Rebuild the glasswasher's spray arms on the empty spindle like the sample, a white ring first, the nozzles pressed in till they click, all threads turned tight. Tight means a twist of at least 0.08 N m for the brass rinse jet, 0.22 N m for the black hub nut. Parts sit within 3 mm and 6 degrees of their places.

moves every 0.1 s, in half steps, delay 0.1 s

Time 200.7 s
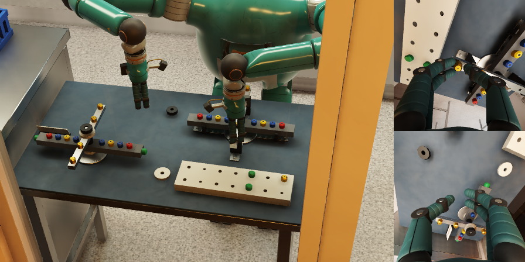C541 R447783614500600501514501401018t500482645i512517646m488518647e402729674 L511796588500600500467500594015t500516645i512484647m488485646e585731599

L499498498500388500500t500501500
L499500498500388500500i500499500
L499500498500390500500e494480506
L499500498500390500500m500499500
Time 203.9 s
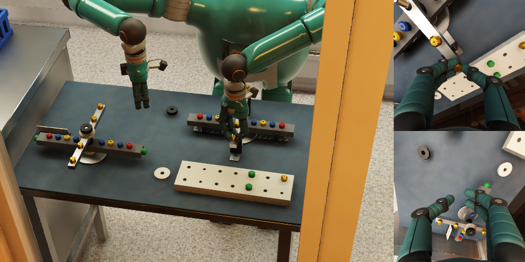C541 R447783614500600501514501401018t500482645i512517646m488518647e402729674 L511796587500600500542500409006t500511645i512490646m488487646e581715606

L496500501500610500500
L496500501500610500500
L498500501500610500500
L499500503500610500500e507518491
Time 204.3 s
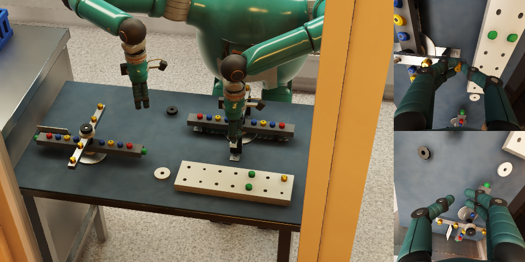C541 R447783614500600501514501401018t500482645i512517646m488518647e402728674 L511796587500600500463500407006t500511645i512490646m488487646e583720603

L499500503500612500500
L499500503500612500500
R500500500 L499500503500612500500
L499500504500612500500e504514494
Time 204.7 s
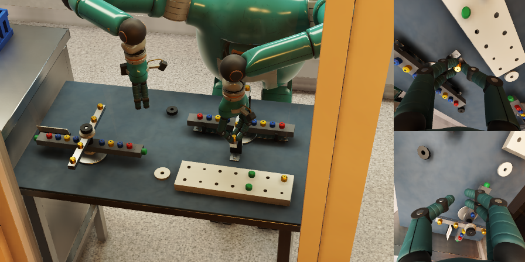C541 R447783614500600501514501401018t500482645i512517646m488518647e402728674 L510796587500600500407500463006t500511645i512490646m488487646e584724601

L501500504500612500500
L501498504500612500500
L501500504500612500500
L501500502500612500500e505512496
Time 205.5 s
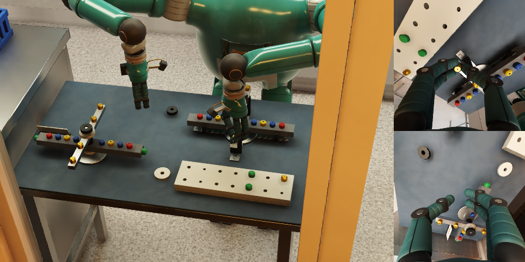C541 R447783614500600501514501401018t500482645i512517646m488518647e402728674 L511796588500600500470500595006t500511645i512490646m488487646e586731599

L502500499500610500500e505514496
L502498499500610500500i500514495
L501500497500610500500t500485493i500510496m500514494
L501500497500612500500t500495498i500504499m500505499e503512497
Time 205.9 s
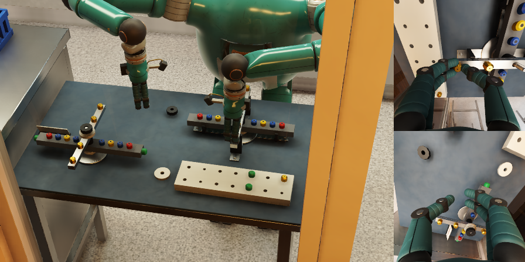C541 R447783614500600501514501401018t500482645i512517646m488518647e402729674 L511796588499600500548500588006t500512645i512490646m488487646e587735598

L501500497500604500500t500501500i500499500m500499500
L499500498499566498500t500502500i500498500m500498500
L499500498500518500500t500502500i500496500m500496500
L500500500500458500500
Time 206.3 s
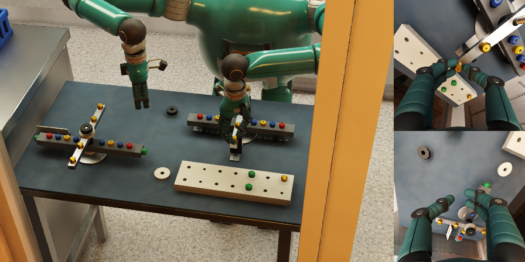C541 R447783614500600501514501401018t500482645i512517646m488518647e402728674 L511796588499600500584501555012t500515646i512488646m488485646e587736597

L500500500500412500500t500500499m500499500e495484504
L499500503500394500500m500501500
L498500501500390500500i500500499
L498500501500388500500
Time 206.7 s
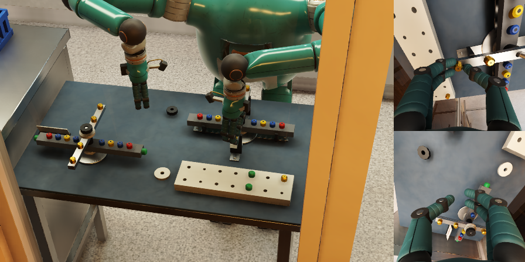C541 R447783614500600501514501401018t500482645i512517646m488518647e402729674 L511796588500600500527500596013t500515645i512486646m488484646e586733598

L498500501500390500500t500501500i500499500e498482505
L498500501501388502500i500499500
L498500501500390500500
L497500499500388500500e494482506
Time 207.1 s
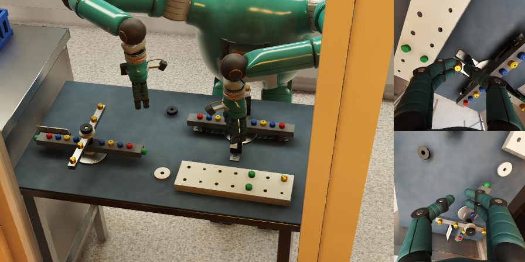C541 R447783614500600501514501401018t500482645i512517646m488518647e402728674 L511796588500600500449500586014t500516645i512485646m488485646e585730599

L497500499500388500500
L500500500500388500500
L499500498500390500500
L499500498500388500500e494478508
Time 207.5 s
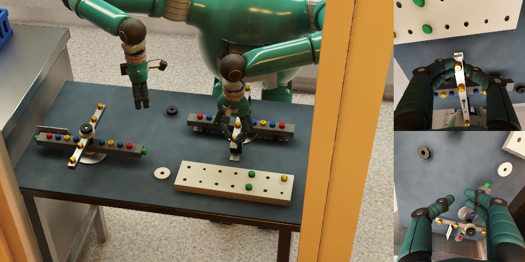C541 R447783614500600501514501401018t500482645i512517646m488518647e402729674 L510796587500600500402500521014t500516645i512485646m488485646e584727600

L499500498500390500500
L502498499500390500500
L502500499500388500500
L501500497500388500500e495476510
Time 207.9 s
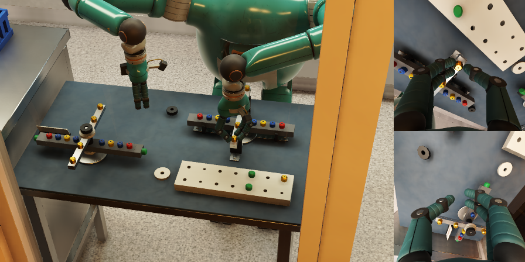C541 R447783614500600501514501401018t500482645i512517646m488518647e402729674 L511796587500600500418500443015t500516645i512485646m488485646e584723602

L501500497500390500500
L502498499500388500500
L502500499500390500500i500499500m500499500
L502500499500390500500
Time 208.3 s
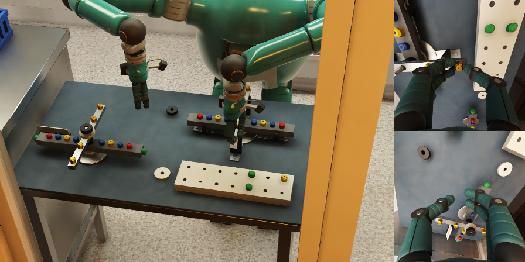C541 R447783614500600501514501401018t500482645i512517646m488518647e402728674 L511796587499600500486500401015t500516645i512485646m488485646e582718604

L503500501500390500500t500497501i500502501m500504500e490474514
L501500502500390500500t500496501i500503501
L501500502500396500500m500505500
L501500502500434500500t500501500m500505500
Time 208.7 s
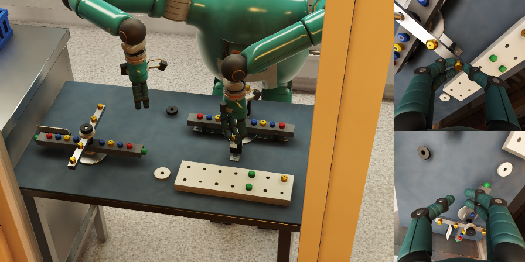C541 R447783614500600501514501401018t500482645i512517646m488518647e402728674 L511796587500600500561500421011t500514646i512487647m488487647e580713607

L500500500500476500500t500495498i500503499m500503499
Lt500486494i500509496m500509496
Lt500481492i500512495m500511495
L500500500500508500500t500483492
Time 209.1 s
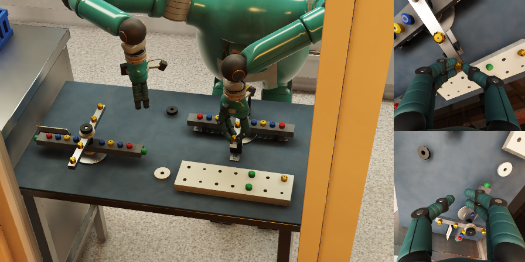C541 R447783614500600501514501401018t500482645i512517646m488518647e402728674 L511796587500600500569500428007t500512645i512488646m488489646e580713607

L500500500500542500500i500512495
L500500500500580500500
L498498501500600500500t500485493
L498498501500606500500e505518490
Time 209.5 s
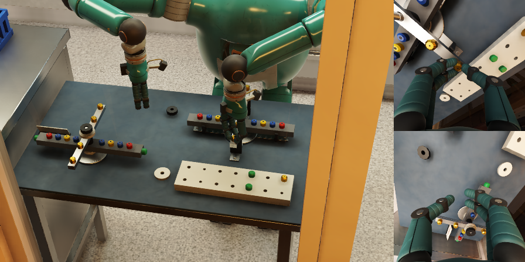C541 R447783614500600501514501401018t500482645i512517646m488518647e402728674 L511796587499600500527500404006t500512645i512488646m488489646e582716605

L498500501500604500500
L498500501500604500500
L500500500500604500500
L498500501500604500500t500483492i500514495m500512495
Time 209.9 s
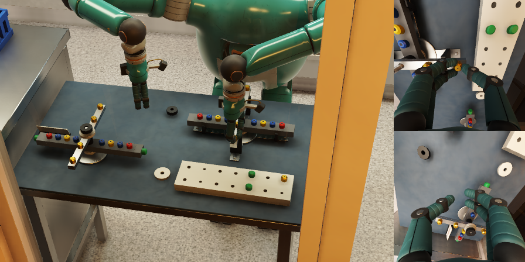C541 R447783614500600501514501401018t500482645i512517646m488518647e402728674 L511796587500600500452500412006t500512645i512488646m488489646e583721603

L499500503498604501500t500485493i500512495m500511495e506514494
L499498503498604501500
L501498502500604500500
L500500500500606500500
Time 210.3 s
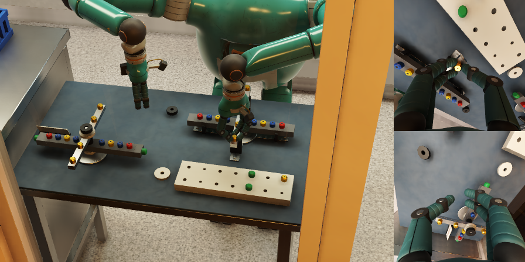C541 R447783614500600501514501401018t500482645i512517646m488518647e402728674 L510796587499600500405499470006t500512645i512488646m488489646e584724601

L500500500500604500500e502514495
L499500503500604500500
L499500503500604500500
L501500502500604500500
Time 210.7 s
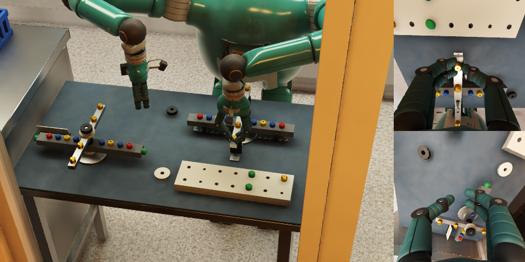C541 R447783614500600501514501401018t500482645i512517646m488518647e402729674 L510796588499600500410499545006t500512645i512488646m488490646e585728600

L503500501500604500500e502514495
L503500501500604500500t500484492i500513494
L503498501500606500500t500482491i500515494m500512495
L502500499500602500500t500480489i500517492m500513494e501508497
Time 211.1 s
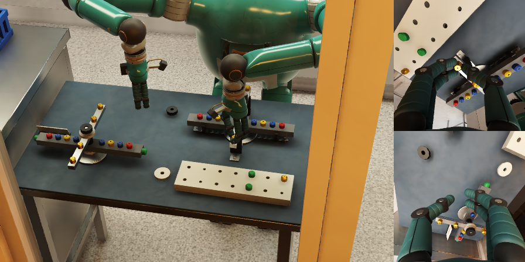C541 R447783614500600501514501401018t500482645i512517646m488518647e402728674 L511796588500600500466500594005t500512645i512487646m488492645e586732598

L499500498500578500500t500479489i500520491m500511495
L499498498500552500500m500509496
L499498498500538500500i500521491m500507497
L499500498500534500500
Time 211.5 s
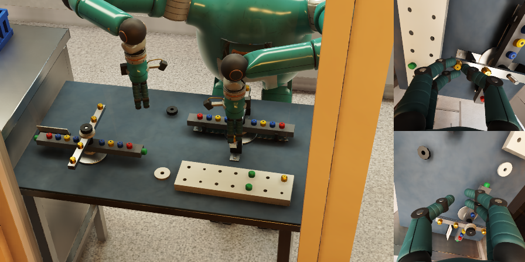C541 R447783614500600501514501401018t500482645i512517646m488518647e402728674 L511796588500600500510500599003t500511645i512486647m488496644e586733598

L499500498500534500500
L499498498500534500500i500522490m500504498
L500500500500496500500
hold
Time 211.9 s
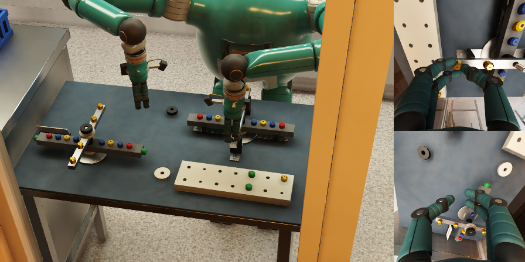C541 R447783614500600501514501401018t500482645i512517646m488518647e402728674 L511796588500600500525500597003t500511645i512486647m488497644e586734598

hold
hold
hold
L499500498500508500500
L499500496500516500500i500523489m500503498
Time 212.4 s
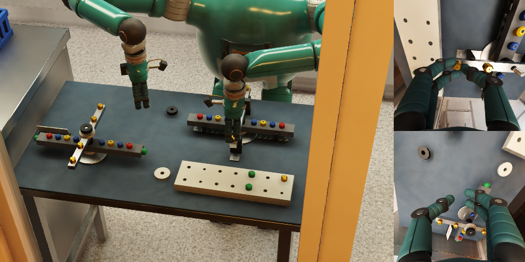C541 R447783614500600501514501401018t500482645i512517646m488518647e402728674 L511796588500600500523500597003t500511645i512486647m488497644e586733598

L499500496500514500500
hold
Li500524489m500501499
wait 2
Rt500499501
Rt500491504i500508503m500508503
Rt500473506i500526505m500526505
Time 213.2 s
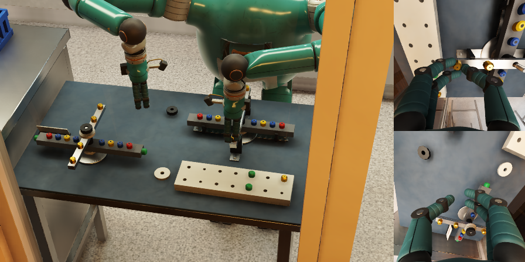C541 R447783614500600501514501401019t500481645i512517647m488518647e402728674 L511796588500600500528500596003t500511645i512486647m488497644e586734598

Rt500459503i500543503m500540503
Rt500454497i500544498m500544498
Ri500534495m500534495 Li500525488m500501500
Rt500482495
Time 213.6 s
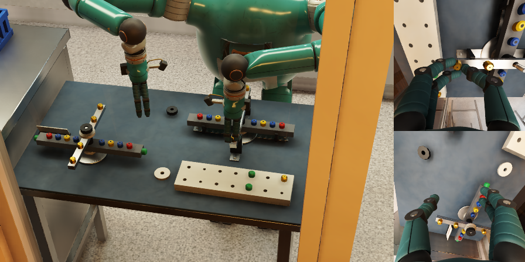C541 R447783614500600501514501401107t500436649i512561650m488560650e402728674 L511796588500600500528500596003t500511645i512486647m488497644e586734598

hold
hold
Lm500499500
L500500500500500500500
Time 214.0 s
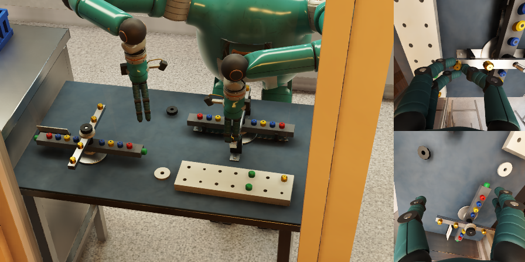C541 R447783614500600501514501401126t500426645i512573647m488573647e402728674 L511796588500600500528500596002t500511645i512486647m488497644e586734598

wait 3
Lt500483492i500522489
L499500498t500493497i500510496
L499500496t500501500i500499500
L497500497500502500500t500502500i500498500m500498500
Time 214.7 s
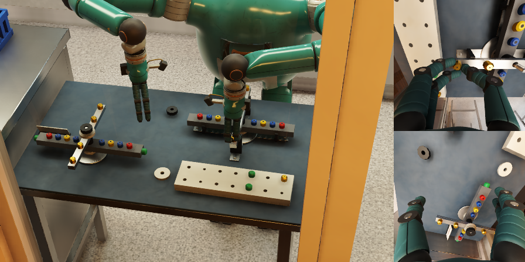C541 R447783614500600501514501401126t500425645i512574647m488573647e402728674 L511796588500600500528500596004t500512645i512485647m488497644e586734598

L497500497t500503500i500497500m500496500
Lt500503500i500496500m500494501
Lt500504500m500487502
Lt500505500i500500499m500484503
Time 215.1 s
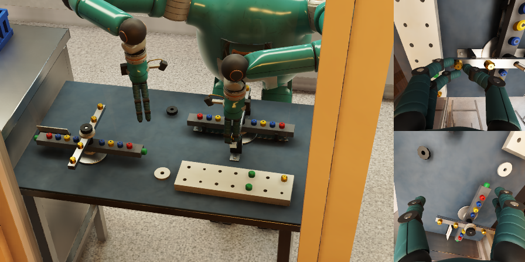C541 R447783614500600501514501401126t500425645i512574647m488573647e402728674 L511796587500600500529500596012t500516645i512481647m488493644e586734598

Lm500484503
Lt500501501i500502500m500492502
Lm500499501
Lt500499500m500503500
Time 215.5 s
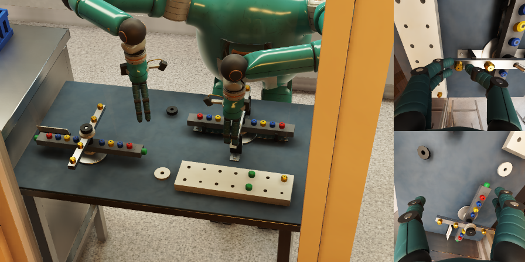C541 R447783614500600501514501401126t500425645i512574647m488573647e402728674 L511796587500600500529500596021t500519646i512482647m488479647e586734598

L500498500
L500486500
Rt500503501i500498500m500498500 L502474499500498500500
Rt500512501i500489500m500490500 L512476492500486500500
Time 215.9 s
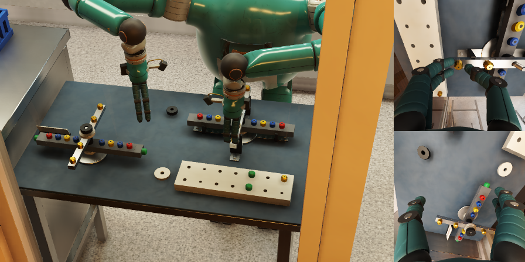C541 R447783614500600501514501401126t500425645i512573647m488573647e402728674 L511793587500600500528500596019t500518645i512483647m488482647e586733598

Rt500512500i500489500m500489500 L524486479500470500500
Rt500510499i500490499m500490499 L540494464500450500500
Rt500507499i500490499m500490499 L552498454500436500500
Rt500506500i500489500m500489500 L557500450500430500500
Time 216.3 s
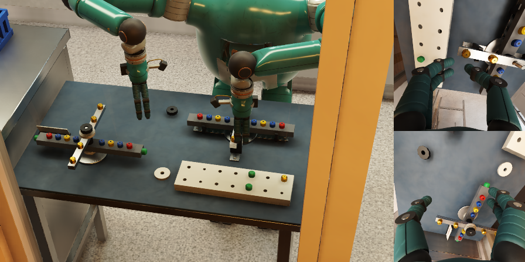C541 R447783614500600501514501401103t500439646i512559647m488559647e402728674 L519791581500600500495500600019t500518645i512483647m488482647e593732599

Rt500506500i500488500m500488500 L557500450500430500500e541490507
Rt500506500i500488499m500488499 L557500450500428500500
Rt500507500i500489495m500488495 L557502450500430500500
Rt500508500i500488490m500488490 L557514450500430500500
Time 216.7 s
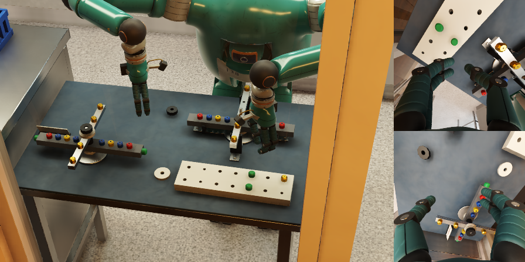C541 R447783614500600501514501401080t500447646i512544645m488544645e402728674 L531791570499600500445499584019t500518645i512483647m488482647e601731600

Rt500508500i500487486m500487486 L553522452499430498500
Rt500509496i500495493m500496493 L547536458499428498500
Rt500509492i500497493m500497493 L539548465500430500500
Rt500509489i500499497m500499497 L526548478500442500500
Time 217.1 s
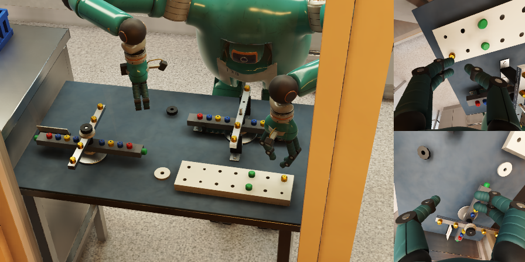C541 R447783614500600501514501401058t500458642i512533634m488534634e402728674 L541799561500600500411499545019t500518645i512483647m488482647e606734600

Rt500507491i500498497m500498497 L511538490500458500500e504510499
Rt500504494 L503528497500474500500e499506498
Rt500503495 L500516500498488501500e499504498
Rt500503496 L500508500
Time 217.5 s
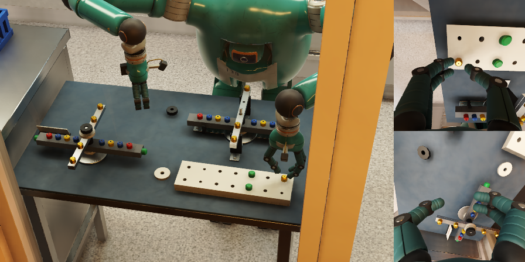C541 R447783614500600501514501401049t500465632i512531631m488532631e402728674 L543805559499600500403499524019t500518645i512483647m488482647e606736600

Rt500501501i500498499m500497499 L500504500
Rt500498502i500500499m500500499 L498500501
Rt500501499i500501500m500501500
Ri500501501m500501501
hold
Rt500500499
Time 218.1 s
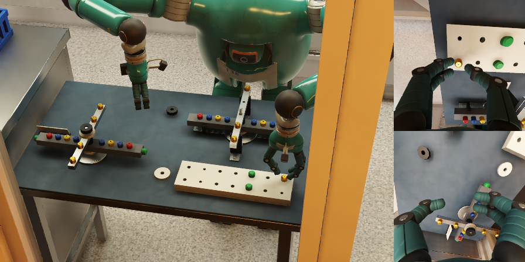C541 R447783614500600501514501401047t500468630i512532631m488532631e402728674 L543805560499600500403499524019t500518645i512483647m488482647e607736600

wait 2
L500514500
L498528501t500496500i500505500m500504500
L499526503t500495500i500506500m500505500
L501512502i500506500m500505500
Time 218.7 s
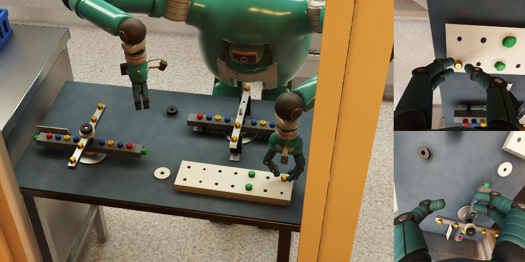C541 R447783614500600501514501401047t500467629i512532631m488531631e402729674 L543809560499600500403499525016t500517645i512485647m488484647e606738599

L500504500t500495500i500506500m500505500
Lt500501500i500501500m500503500
Lt500496498i500504498m500503498
Lt500492496i500507496m500506497
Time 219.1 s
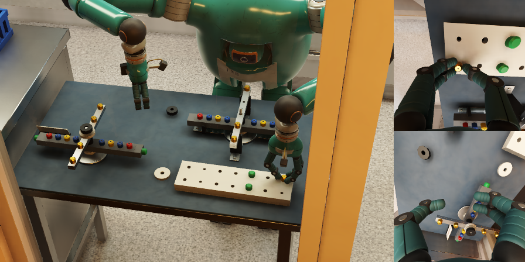C541 R447783614500600501514501401047t500467629i512532631m488531631e402729674 L543810560499600500403499524010t500515646i512488647m488487647e606738599

L500498500m500505498
L500482500500494500500i500505498
L499462503500486500500m500505498
L494442519500464500500m500506498
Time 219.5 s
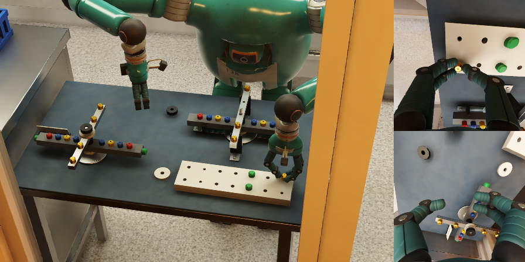C541 R447783614500600501514501401047t500467629i512532631m488531631e402729674 L543807560499600500402499522008t500513645i512489646m488487646e606738599

L490434537502444499500e502456512
L483440559502432499500t500492497i500506498e503454514
L476454576502426499500e505458515
L473468586502424499500t500491496i500507497m500507497e503462514
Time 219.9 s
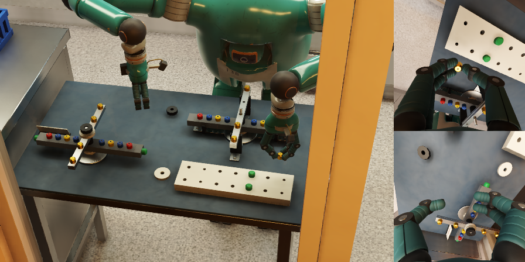C541 R447783614500600501514501401047t500467629i512532631m488531631e402728674 L539794572499600500404500473008t500513645i512489646m488487646e608728602

L472480590502424499500t500490496m500508497e498464513
L471488593502424499500
L470494595502424499500
L470496595502424499500
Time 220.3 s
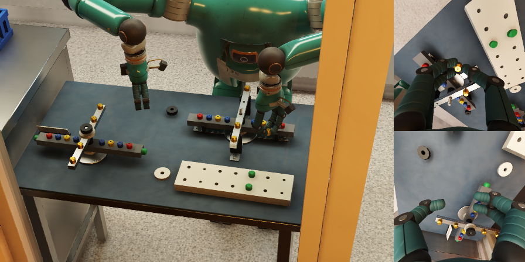C541 R447783614500600501514501401047t500467629i512532631m488531631e402728674 L533791591499600501432500427008t500513645i512489646m488487646e606720605

L470500595502424499500
L471500593502424499500e466464512
L471500593502424499500e463458515
L471500593502424499500e457458517
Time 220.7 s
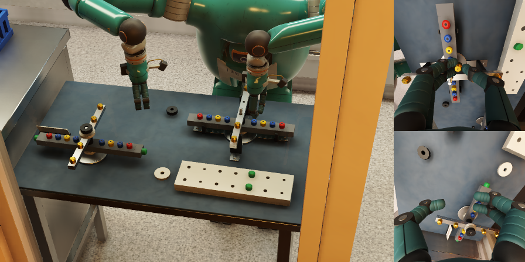C541 R447783614500600501514501401047t500467629i512532631m488531631e402728674 L527791609499600501474501403008t500513645i512489646m488487646e602715606

L472502590502428499500e453464517
L479504573502440499500e460482508
L484504552502456499500e472498499
L491504529502474499500e483506495
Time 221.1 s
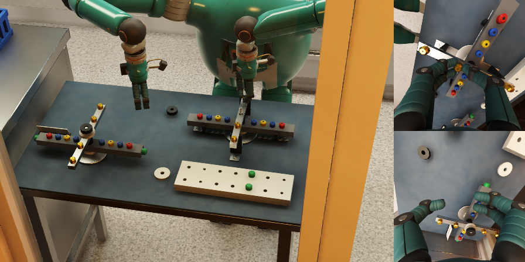C541 R447783614500600501514501401047t500467629i512532631m488531631e402728674 L522791628500600501524501403008t500513645i512489646m488487646e591708609

L496506512502488499500
hold
L500504500
hold
